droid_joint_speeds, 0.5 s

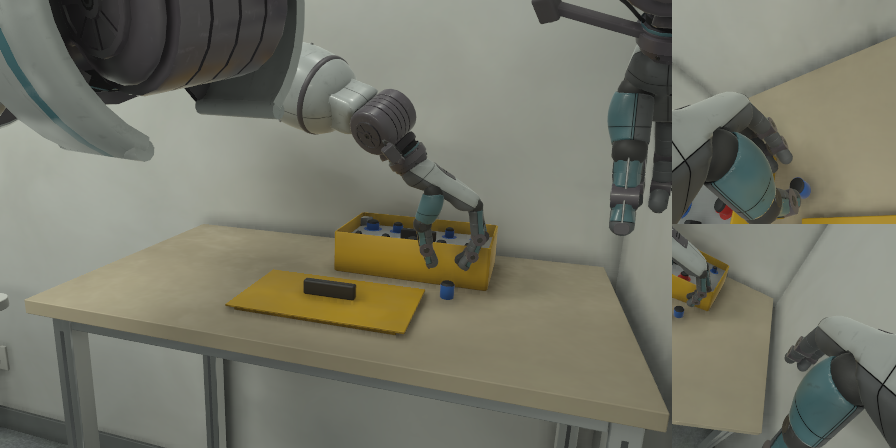R joints 39 147 -41 141 46 -5 83, 444 -464 237, 0 0 -100, 100 0 0, 119, tips 21 -14 152, 30 130 154, 6 130 155. L joints 124 20 -109 109 58 -45 53, 641 -181 73, 0 0 -100, -61 79 0, 32, tips 21 -32 153, 30 -85 155, 6 -84 155. Torso joints 408. Base. Camera -178 -529 351, 79 56 -25, 58 -81 2

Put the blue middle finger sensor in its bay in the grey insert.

[0.00, 0.00, 0.00, 0.00, 0.00, 0.00, 0.00, 0.00, 0.000, 0.000, 0.000, 0.000, 0.000, 0.000, 0.000, 0.000, 0.000, -0.06, -0.01, -0.03, -0.03, -0.07, 0.04, 0.03, 0.70, 0.000, 0.003, 0.000, -0.002, 0.000, 0.001, 0.000, -0.004, 0.000, 0.000, 0.000, 0.000, 0.000]
